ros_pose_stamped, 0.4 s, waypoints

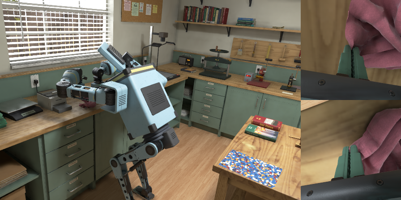R 455 7 68, 1 -1 -100, 9 100 0, 2. L 565 101 65, 0 -13 -99, -99 14 -2, 2. Base. Camera -915 1332 735, 51 -79 -34, -83 -56 7
right_pose: {position: {x: 0.4551, y: 0.0069, z: 0.0681}, orientation: {x: 0.043, y: 0.999, z: -0.003, w: 0.005}}
right_gripper: {position: 0.0020}
left_pose: {position: {x: 0.5646, y: 0.1010, z: 0.0653}, orientation: {x: 0.654, y: -0.753, z: 0.050, w: 0.045}}
left_gripper: {position: 0.0023}
base: {forward: 0.0000, left: 0.0000, turn_left: 0.000}

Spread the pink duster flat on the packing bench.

right_pose: {position: {x: 0.4659, y: -0.0117, z: 0.1031}, orientation: {x: -0.067, y: 0.998, z: -0.008, w: 0.019}}
right_gripper: {position: 0.0000}
left_pose: {position: {x: 0.5655, y: 0.0992, z: 0.1000}, orientation: {x: 0.660, y: -0.749, z: 0.053, w: 0.032}}
left_gripper: {position: 0.0038}
base: {forward: -0.0001, left: 0.0000, turn_left: 0.000}
